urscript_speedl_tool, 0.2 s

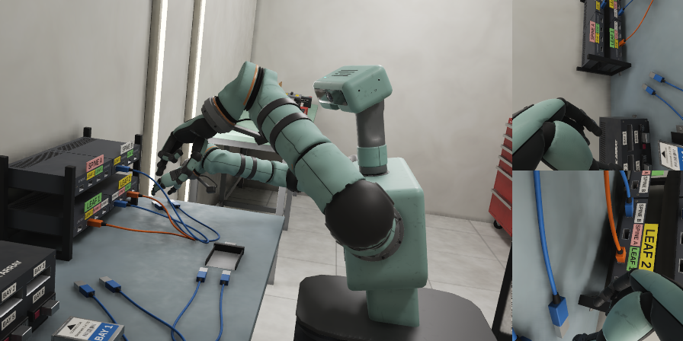R -233 507 1679, -39 71 59, -84 0 -54, 26, tips 13 13 104, 13 66 105, 5 36 62. L -117 247 936, -33 87 -37, 74 0 -67, 26, tips 13 -13 105, 13 -66 106, 5 -37 62. Base. Camera 561, 3 23 97, 99 -11 0

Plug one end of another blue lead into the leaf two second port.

speedl(in_tool([0.059, -0.001, 0.068, 0.00, 0.00, 0.00]), a=5) # right
rq_move(193) # right
set_thumb([-0.001, 0.023, 0.000]) # right
set_index([0.000, -0.025, 0.000]) # right
set_middle([0.000, 0.000, 0.000]) # right
speedl(in_tool([0.000, 0.000, 0.000, 0.00, 0.00, 0.00]), a=5) # left
rq_move(173) # left
set_thumb([0.000, 0.000, 0.000]) # left
set_index([0.000, 0.000, 0.000]) # left
set_middle([0.000, 0.000, 0.000]) # left
set_base([0.000, 0.000, 0.00])
